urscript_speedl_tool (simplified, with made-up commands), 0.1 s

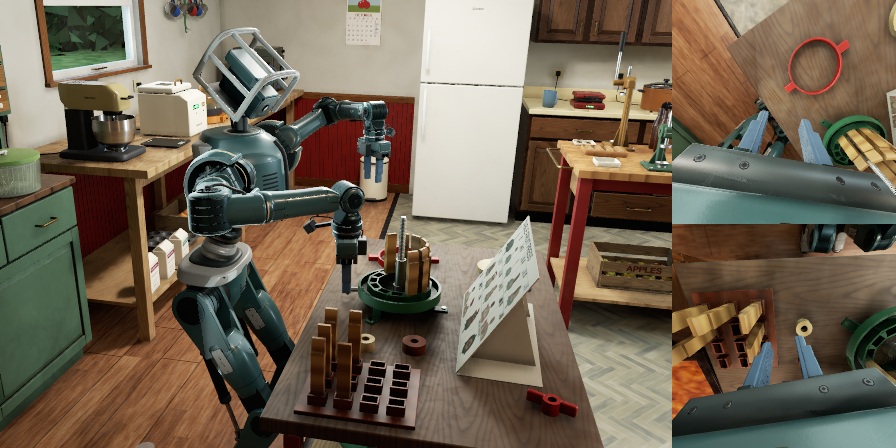R 35 603 1277, 2 100 1, 0 -1 100, 32. L 128 518 1894, 0 100 0, 59 -1 -81, 44. Base. Camera 799, 1 34 94, 100 -2 0

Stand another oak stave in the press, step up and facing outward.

right: speedl(in_tool([0.012, -0.257, 0.011, -0.02, 0.03, 0.22]), a=5)
right: rq_move(180)
left: speedl(in_tool([0.000, 0.000, 0.000, 0.00, 0.00, 0.00]), a=5)
left: rq_move(154)
set_base([0.000, 0.000, 0.00])
